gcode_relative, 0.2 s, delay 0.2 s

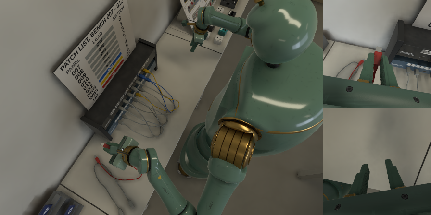R 375 -298 156, 16 7 -98, 42 -91 0, 33. L 441 394 245, 85 7 -53, 5 -100 -6, 14. Base. Camera 165 437 998, 21 -35 -91, -88 -47 -2

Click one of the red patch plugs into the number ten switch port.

T2 G91 G1 X1.8 Y-13.9 Z43.8 A-0.3 B3.8 C-0.1 S0.0
